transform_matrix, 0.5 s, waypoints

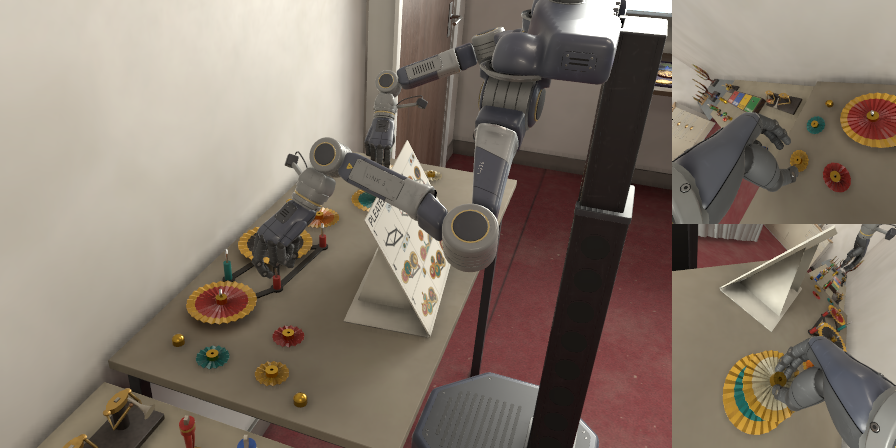R 471 -219 902, 0 0 -100, -18 98 0, 16, tips 15 31 124, 24 63 126, 6 61 125, -10 43 56, -22 42 51. L 443 480 1004, 0 0 -100, -54 -84 -1, 34, tips 15 -22 125, 24 -71 125, 7 -71 125, -10 -40 66, -21 -39 60. Base. Camera -91 1439 1735, 34 -79 -50, -92 -40 0
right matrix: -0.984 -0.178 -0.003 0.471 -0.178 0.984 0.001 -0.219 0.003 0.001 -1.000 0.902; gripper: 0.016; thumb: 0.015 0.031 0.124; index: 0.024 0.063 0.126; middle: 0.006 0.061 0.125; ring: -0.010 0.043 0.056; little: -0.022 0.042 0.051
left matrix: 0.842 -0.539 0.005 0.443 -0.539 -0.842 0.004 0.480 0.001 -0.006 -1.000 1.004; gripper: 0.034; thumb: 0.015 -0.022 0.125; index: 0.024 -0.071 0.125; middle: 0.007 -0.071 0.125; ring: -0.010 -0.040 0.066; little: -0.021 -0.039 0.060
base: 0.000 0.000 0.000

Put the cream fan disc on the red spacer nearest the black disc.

right matrix: -1.000 -0.020 0.003 0.568 -0.020 1.000 0.000 -0.058 -0.003 0.000 -1.000 0.938; gripper: 0.001; thumb: 0.017 0.046 0.120; index: 0.022 0.053 0.123; middle: 0.006 0.055 0.123; ring: -0.011 0.043 0.056; little: -0.021 0.042 0.051
left matrix: 0.842 -0.539 0.005 0.443 -0.539 -0.842 0.004 0.480 0.002 -0.006 -1.000 1.004; little: -0.021 -0.040 0.060
